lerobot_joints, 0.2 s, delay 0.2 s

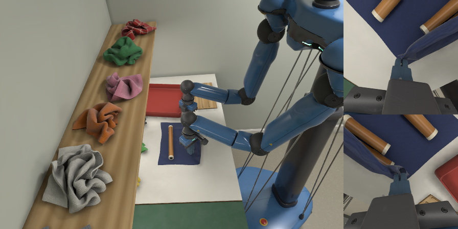R joints 11 4 107 0 -111 -51, 447 -285 848, 0 0 -100, 65 -76 0, 2. L joints -33 22 83 0 -104 -27, 488 -47 847, 0 0 -100, -86 -50 0, 2. Torso joints 689. Base. Camera 630 750 1855, -6 -73 -68, -98 16 -8
{"right_j1.pos": 10.6, "right_j2.pos": 4.0, "right_j3.pos": 106.8, "right_j4.pos": -0.3, "right_j5.pos": -110.8, "right_j6.pos": -51.0, "right_grip.pos": 2, "left_j1.pos": -32.6, "left_j2.pos": 21.5, "left_j3.pos": 82.7, "left_j4.pos": 0.3, "left_j5.pos": -104.1, "left_j6.pos": -27.0, "left_grip.pos": 2, "t1.pos": 688.6, "forward.pos": 0.0, "left.pos": 0.0, "turn_left.pos": 0.0}

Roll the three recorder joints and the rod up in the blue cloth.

{"right_j1.pos": 10.8, "right_j2.pos": -1.7, "right_j3.pos": 113.6, "right_j4.pos": -0.3, "right_j5.pos": -111.8, "right_j6.pos": -38.0, "right_grip.pos": 0, "left_j1.pos": -34.5, "left_j2.pos": 15.9, "left_j3.pos": 91.3, "left_j4.pos": 0.2, "left_j5.pos": -107.0, "left_j6.pos": -11.9, "left_grip.pos": 6, "t1.pos": 688.6, "forward.pos": 0.0, "left.pos": 0.0, "turn_left.pos": 0.0}
